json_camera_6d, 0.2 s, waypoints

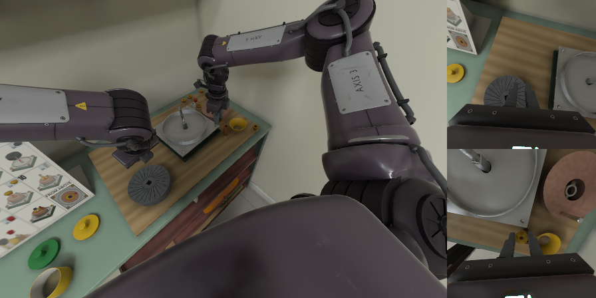R -23 -132 667, 0 58 82, 40 -75 53, 26. L -282 23 502, -41 26 87, 57 -67 47, 15. Base. Head -25 54. Camera 1440, 0 -58 -82
{"right": {"position": [-0.023, -0.132, 0.667], "rotation": [-0.917, -0.325, 0.232, 0.399, -0.749, 0.529], "gripper": 0.026}, "left": {"position": [-0.282, 0.023, 0.502], "rotation": [-0.709, -0.694, -0.127, 0.572, -0.670, 0.474], "gripper": 0.015}, "base": [0.000, 0.000, 0.000], "head": [-0.441, 0.951]}

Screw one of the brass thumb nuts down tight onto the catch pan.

{"right": {"position": [-0.038, -0.137, 0.679], "rotation": [-0.948, -0.258, 0.185, 0.317, -0.774, 0.548], "gripper": 0.000}, "left": {"position": [-0.282, 0.023, 0.502], "rotation": [-0.709, -0.694, -0.127, 0.572, -0.670, 0.473], "gripper": 0.015}, "base": [0.000, 0.000, 0.000], "head": [-0.441, 0.951]}
